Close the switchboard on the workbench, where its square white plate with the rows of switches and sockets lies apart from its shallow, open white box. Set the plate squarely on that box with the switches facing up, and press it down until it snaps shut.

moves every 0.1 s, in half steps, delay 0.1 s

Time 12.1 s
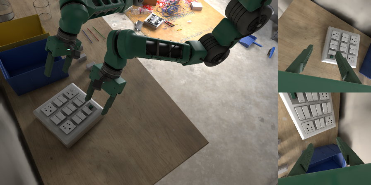C556 R442657371469587462445451433070e510624472 L482657337469587463423500564070e588626392

hold
hold
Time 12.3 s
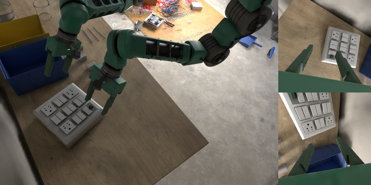C556 R442657371469587462445451433070e510624472 L482657337469587463423500564070e588626392

done
